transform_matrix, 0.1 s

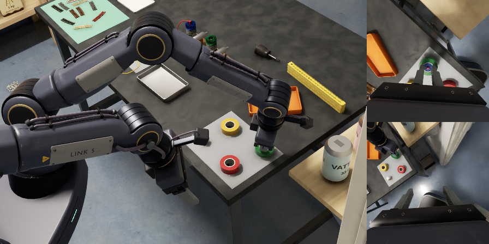R 472 96 250, 24 25 -94, 41 -90 -14, 78. L 574 406 42, -13 22 -97, -6 -98 -21, 18. Camera 727 -487 1088, -27 64 -72, 95 28 -10
right matrix: 0.878 0.414 0.240 0.472 0.355 -0.900 0.253 0.096 0.321 -0.137 -0.937 0.250; gripper: 0.078
left matrix: 0.989 -0.062 -0.132 0.574 -0.032 -0.976 0.217 0.406 -0.143 -0.210 -0.967 0.042; gripper: 0.018

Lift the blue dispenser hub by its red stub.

right matrix: 0.878 0.414 0.240 0.472 0.355 -0.900 0.253 0.096 0.320 -0.137 -0.937 0.250
left matrix: 0.989 -0.068 -0.134 0.574 -0.038 -0.976 0.215 0.407 -0.145 -0.207 -0.967 0.039
